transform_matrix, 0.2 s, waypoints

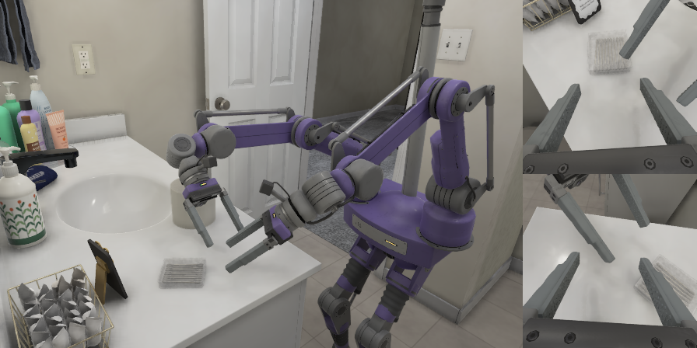R 649 19 72, -10 76 -64, 99 14 0, 80. L 663 78 59, 68 -40 -62, -50 -87 0, 80. Camera 978 622 509, -53 -75 -38, -82 57 3
right matrix: -0.092 0.990 -0.104 0.649 0.636 0.139 0.759 0.019 0.766 0.003 -0.643 0.072; gripper: 0.080
left matrix: 0.535 -0.501 0.680 0.663 -0.309 -0.865 -0.395 0.078 0.787 0.001 -0.618 0.059; gripper: 0.080

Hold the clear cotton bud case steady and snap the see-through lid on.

done
